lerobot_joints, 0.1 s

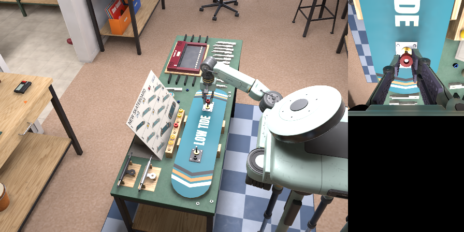R joints 99 106 -79 79 -76 103 -106, 533 -476 129, 0 0 -100, 100 0 0, 22. Torso joints 600. Base. Camera 336 787 1346, 21 -66 -72, -97 -24 -7
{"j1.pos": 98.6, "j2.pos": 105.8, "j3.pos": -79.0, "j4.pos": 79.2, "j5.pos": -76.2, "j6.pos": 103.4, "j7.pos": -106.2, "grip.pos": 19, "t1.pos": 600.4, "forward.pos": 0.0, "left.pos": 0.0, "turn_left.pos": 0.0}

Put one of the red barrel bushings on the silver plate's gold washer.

{"j1.pos": 99.3, "j2.pos": 103.8, "j3.pos": -80.3, "j4.pos": 81.4, "j5.pos": -77.5, "j6.pos": 101.4, "j7.pos": -105.5, "grip.pos": 10, "t1.pos": 600.3, "forward.pos": 0.0, "left.pos": 0.0, "turn_left.pos": 0.0}
